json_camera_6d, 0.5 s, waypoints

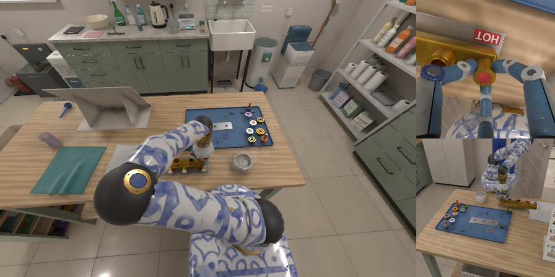R -21 104 729, 0 59 81, 97 18 -13, 23, tips 0 -22 145, 16 9 145, -16 10 145. Base. Head -4 54. Camera 1588, 0 -59 -81
{"arm": {"position": [-0.021, 0.104, 0.729], "rotation": [0.225, -0.787, 0.574, 0.974, 0.183, -0.131], "gripper": 0.023, "thumb": [0.000, -0.022, 0.145], "index": [0.016, 0.009, 0.145], "middle": [-0.016, 0.010, 0.145]}, "base": [0.000, 0.000, 0.000], "head": [-0.070, 0.943]}

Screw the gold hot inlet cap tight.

{"arm": {"position": [-0.021, 0.102, 0.729], "rotation": [0.781, -0.507, 0.365, 0.625, 0.633, -0.457], "gripper": 0.008, "thumb": [0.000, 0.001, 0.133], "index": [-0.013, -0.007, 0.125], "middle": [0.012, -0.007, 0.125]}, "base": [0.000, 0.000, 0.000], "head": [-0.069, 0.943]}
